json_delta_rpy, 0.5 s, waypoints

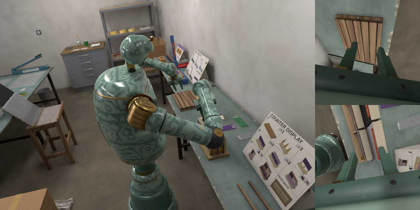R 410 24 264, 23 30 -93, 97 -4 23, 44. L 374 523 209, 30 25 -92, -93 26 -24, 40. Base. Camera 25 -987 933, 9 87 -48, 98 -18 -13

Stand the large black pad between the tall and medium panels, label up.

{"done": true}
